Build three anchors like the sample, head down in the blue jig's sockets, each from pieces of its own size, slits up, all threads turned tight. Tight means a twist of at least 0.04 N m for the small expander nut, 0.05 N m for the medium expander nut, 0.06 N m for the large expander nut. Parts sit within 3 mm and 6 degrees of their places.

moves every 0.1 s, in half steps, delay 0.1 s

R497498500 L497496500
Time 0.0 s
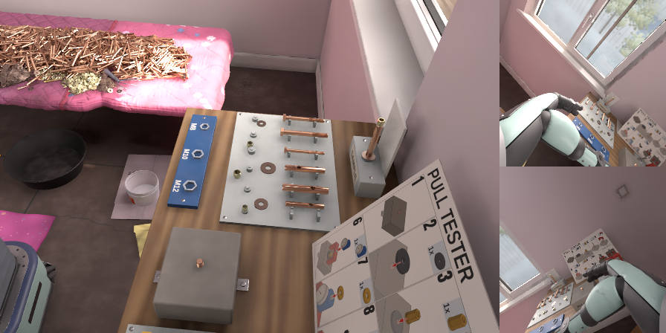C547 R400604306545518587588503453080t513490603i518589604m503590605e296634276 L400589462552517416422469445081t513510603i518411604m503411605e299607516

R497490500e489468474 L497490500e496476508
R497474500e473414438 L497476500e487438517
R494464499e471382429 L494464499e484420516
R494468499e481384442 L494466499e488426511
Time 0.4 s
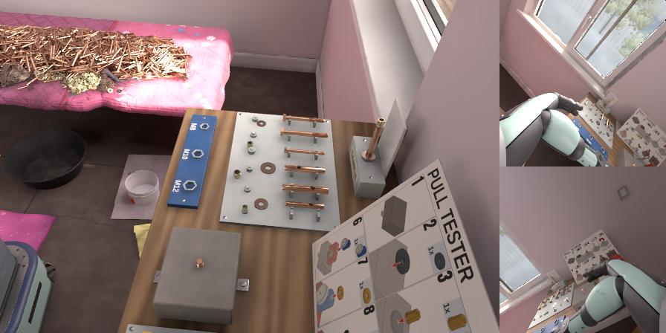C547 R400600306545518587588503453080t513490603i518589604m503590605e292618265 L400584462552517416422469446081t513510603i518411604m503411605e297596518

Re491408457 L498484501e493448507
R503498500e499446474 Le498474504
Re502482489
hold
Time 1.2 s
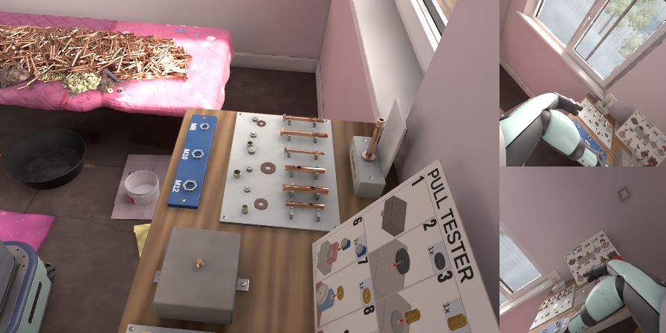C547 R400598306546518587588503453080t513490603i518589604m503590605e290605259 L400583462551517416422469446081t513510603i518411604m503411605e297589519

B523500478
B534500468
B543500459
B551499450
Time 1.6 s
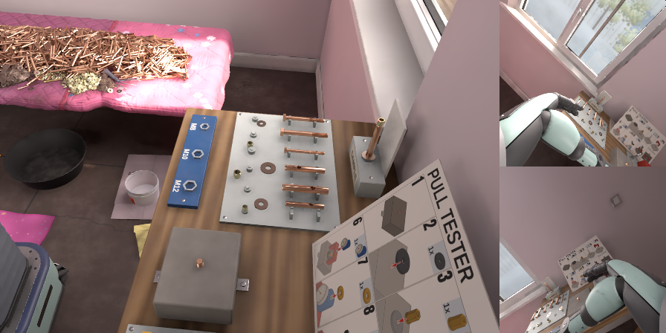C547 R406598296554518582583503445080t513490603i518589604m503590605e293605259 L420583452543517412417470453081t513510603i518411604m503411605e323589518

B558499444
B562499440
B564498438
B565498437
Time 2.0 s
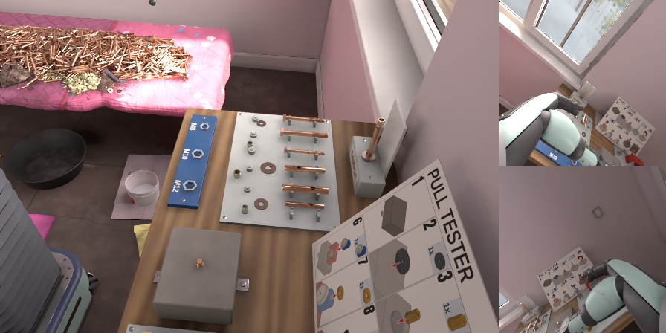C547 R415598276568518571572503431080t513490603i518589604m503590605e296605260 L457583427527517405410469469081t513510603i518411604m503411605e373589510

B564498438
B559498443
B553499448
L490492500 B546500455
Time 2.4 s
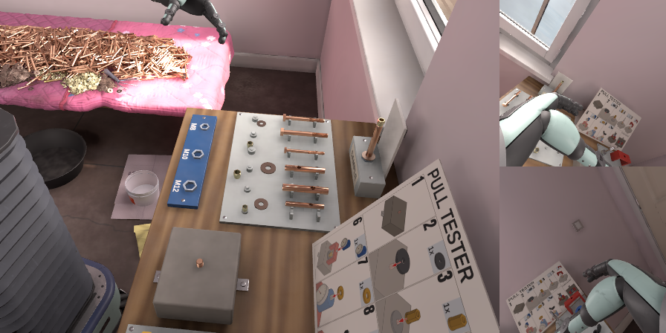C547 R421599254579518558559503419080t513490603i518589604m503590605e300605261 L489584395509518402406469485081t513510603i518411604m503411605e420589493

B537500464
B527500474
B516500484
B508500494
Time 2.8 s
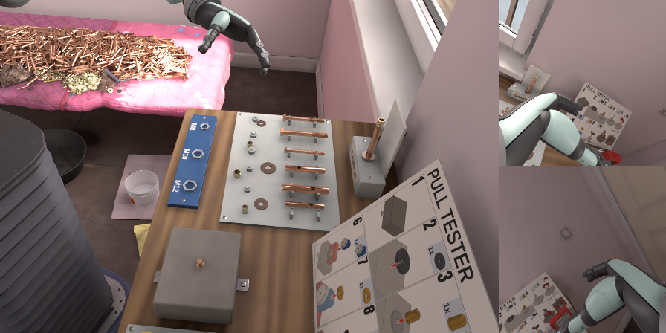C547 R421599244584518551552503414080t513490603i518589604m503590605e302605261 L501583378501518402405469493081t513510603i518411604m503411605e441589481

B511502500
B523506501
B537510501
B548513501
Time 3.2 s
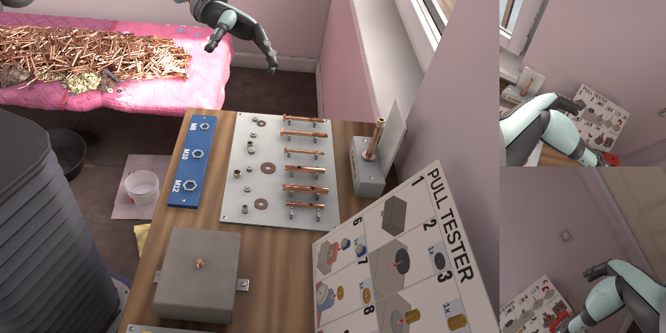C547 R428597243584517551552502414080t513490603i518589604m503590605e312605258 L507581377501517402405470494081t513510603i518411604m503411605e451589479

B554514501
B554514500
B549512500
B539510500
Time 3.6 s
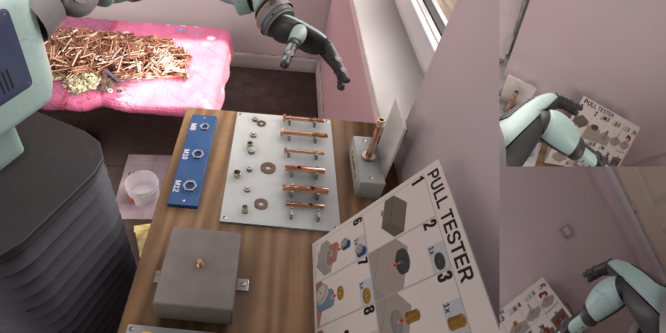C547 R456599237584518551552504415080t513490603i518589604m503590605e335605254 L536584372501518402405469493081t513510603i518411604m503411605e474589474

B526507500
B512503500
hold
R490496500
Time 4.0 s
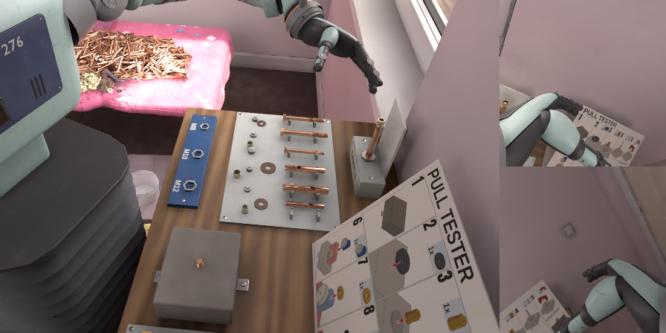C547 R461598236584518551552503415080t513490603i518589604m503590605e342605253 L541583371501517402405469493081t513510603i518411604m503411605e481589474

hold
hold
hold
hold
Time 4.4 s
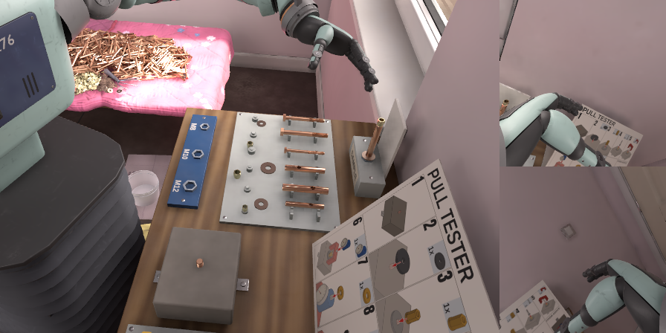C547 R461598236584518551552503415080t513490603i518589604m503590605e342605252 L541583371501517402405469493081t513510603i518411604m503411605e481589473

hold
hold
hold
hold
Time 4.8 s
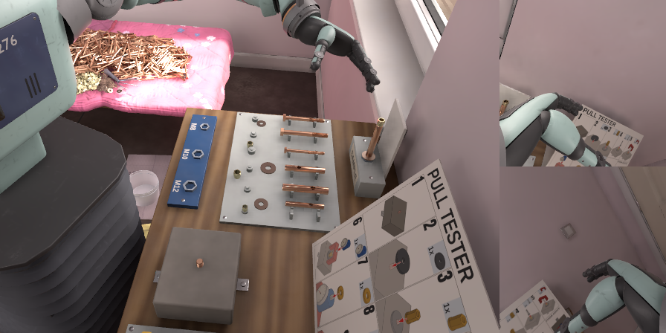C547 R461598236584518551552503415080t513490603i518589604m503590605e342605252 L541583371501517402405469493081t513510603i518411604m503411605e481589473

Li499500500m500504500
Li498500500m500524497
Li496500500m501545480
Li496500500m501545466
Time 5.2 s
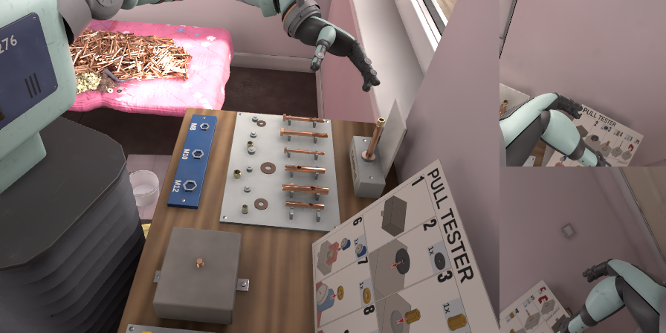C547 R461598236584518551552503415080t513490603i518589604m503590605e342605252 L541583371501517402405469493074t513510603i516411604m504436601e481589473

Lm501527462
Lm500508478
Lm501502490
Lm501501496
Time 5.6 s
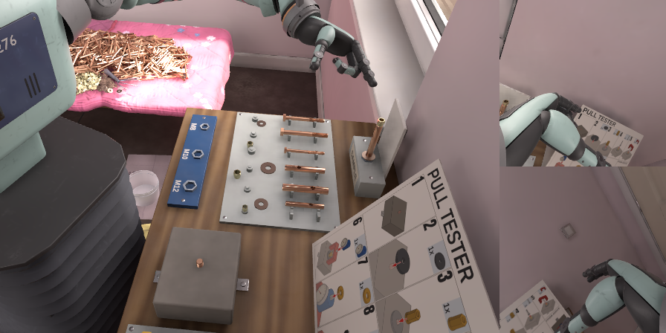C547 R461598236584518551552503415080t513490603i518589604m503590605e342605252 L541583371501517402405469493061t513511603i513412604m505463565e481589473

hold
Ri499500500m500496500 Lm500500499
Ri498500500m500476497
Ri496500500m501455480
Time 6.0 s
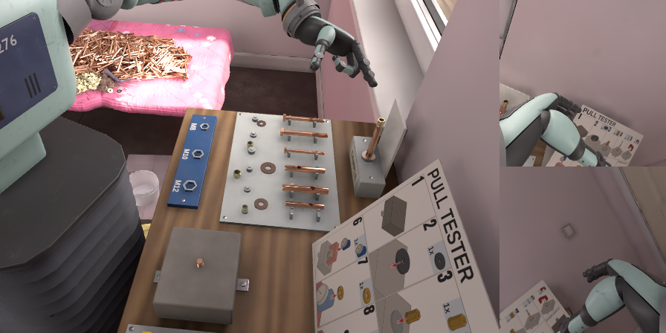C547 R461598236584518551552503415080t513490603i517589604m503582605e342605252 L541583371501517402405469493060t513511603i513412604m505463563e481589473

Ri496500500m501455466
Rm501473462
Rm501491479
Rm501498493
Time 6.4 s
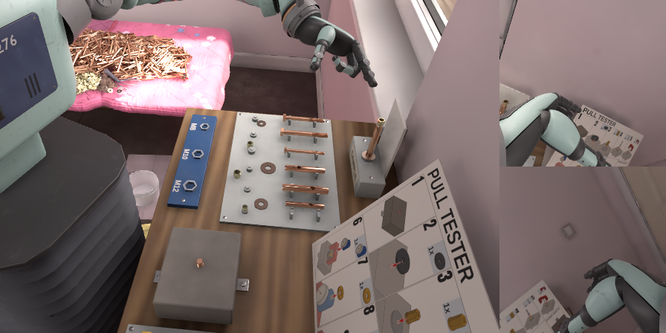C547 R461598236584518551552503415060t513489603i513588604m505537566e342605252 L541583371501517402405469493060t513511603i513412604m505463563e481589473

Rm500499496
hold
R501498502m500500497
R510500500502500496500
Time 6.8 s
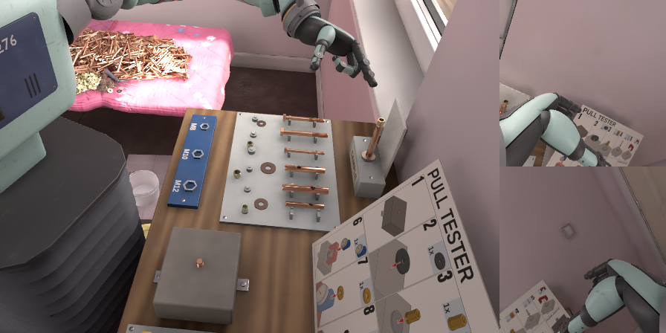C547 R461598236584518552552503415060t513489603i513588604m505536563e343605252 L541583371501517402405469493060t513511603i513412604m505463563e481589473

R522502496506502491500e523516494
R538504498510502486500e536524492
R553506502512500482500e550532491
R569506510514498478500e566536489
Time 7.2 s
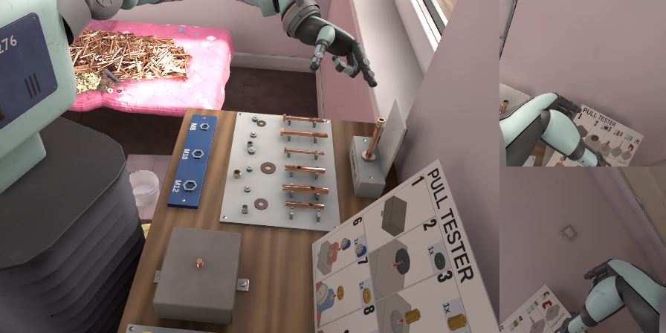C547 R470599236585506552552504415060t513489603i513588604m505537563e350610251 L541583371501517402405469493060t513511603i513412604m505463563e481589473

R585506525514494475500e581538486
R599504545513490473500e597538487
R611498568510484473500e612532488
R620490599509476471500e628522489
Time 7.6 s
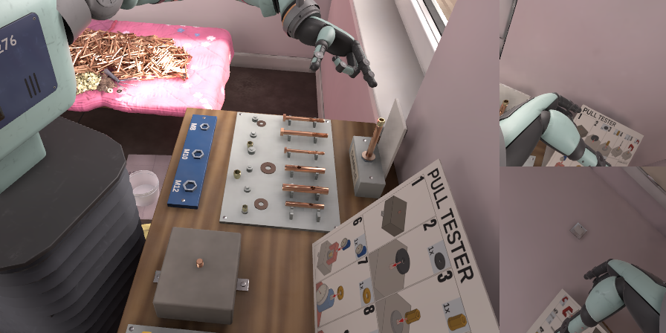C547 R491600246580484558559501419060t513489603i513588604m505537563e371618248 L541583371501518402405469493060t513511603i513412604m505463563e481589473

R622482629503466470500e640508493
R614476659497458472500e648492497
R598472688489448474500e651472505
R574474703481442474500e650454510
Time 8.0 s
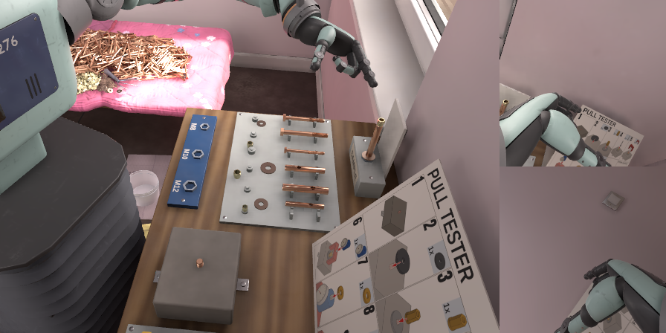C547 R516595280553470579580485441060t513489603i513588604m505537562e403617248 L541583371501518402405469493060t513511603i513412604m505463563e481589473

R546482711474434477500e647434515
R518496706466430483500e638420524
R494510687456428487500
R476526655449430490500
